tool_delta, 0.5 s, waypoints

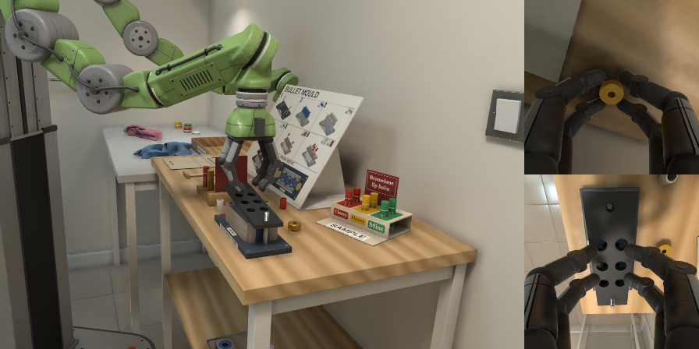R -16 241 820, 0 100 0, 92 0 38, 28, tips 18 -22 147, 18 22 147, -18 22 147, -18 -22 147. L 77 329 1462, 0 100 0, -72 0 70, 12, tips 18 14 147, 18 -14 146, -18 -14 146, -18 14 147. Base. Camera 346, 1 26 96, 100 -4 0

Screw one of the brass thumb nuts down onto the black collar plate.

R500500500500500500501t500501499i500500500m500500500r500500500 L500500500500500500488t500491500i500509500m500503499r500497499 B500500500
